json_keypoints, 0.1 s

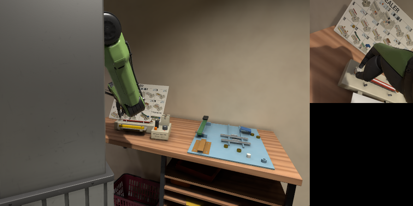R 538 -400 913, 1 -1 -100, 70 -71 2, 5, tips 15 31 125, 16 59 124, 6 43 74, -10 40 66. Base. Camera -589 0 1235, 85 -48 -20, -49 -87 4
{"arm": {"points": [536.6, -398.3, 1032.5, 529.4, -390.6, 912.3, 547.2, -408.7, 912.8], "thumb": [15.3, 30.5, 124.7], "index": [15.9, 58.7, 123.8], "middle": [6.4, 43.3, 73.9], "ring": [-10.1, 40.2, 66.0]}, "base": [0.0, 0.0, 0.000]}

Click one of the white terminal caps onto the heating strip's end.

{"arm": {"points": [541.8, -402.1, 1031.4, 526.6, -386.9, 911.4, 556.0, -418.1, 911.3], "thumb": [15.4, 20.5, 124.8], "index": [14.9, 71.7, 124.8], "middle": [5.6, 43.2, 73.9], "ring": [-10.1, 40.4, 66.6]}, "base": [0.3, 0.0, 0.000]}
